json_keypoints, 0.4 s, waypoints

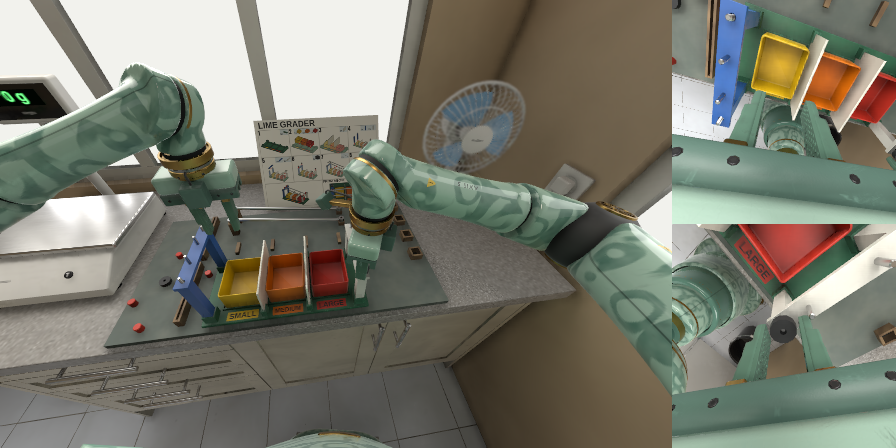R 395 -39 160, 1 1 -100, 97 -24 1, 31. L 423 233 234, 0 0 -100, 25 -97 0, 38. Base. Camera 128 3 532, 72 3 -70, 4 -100 0
{"right": {"points": [393.4, -40.0, 280.2, 370.0, -33.2, 160.0, 419.2, -45.2, 160.4]}, "left": {"points": [423.3, 233.6, 353.7, 430.6, 205.3, 233.7, 416.0, 261.6, 233.7]}, "base": [0.0, 0.0, 0.000]}

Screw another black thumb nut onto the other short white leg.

{"right": {"points": [384.1, -79.6, 328.0, 360.7, -72.8, 207.8, 409.9, -84.8, 208.2]}, "left": {"points": [422.7, 278.2, 355.2, 446.4, 261.3, 235.3, 399.0, 294.8, 235.2]}}
